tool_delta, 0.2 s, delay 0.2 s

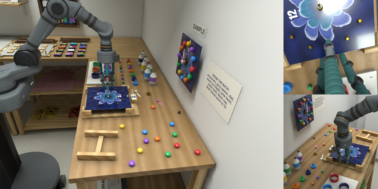R -160 549 971, 3 99 -17, -77 -8 -63, 41. Camera 591, 3 52 85, 100 -6 0

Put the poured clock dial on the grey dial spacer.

R500500500500500500516
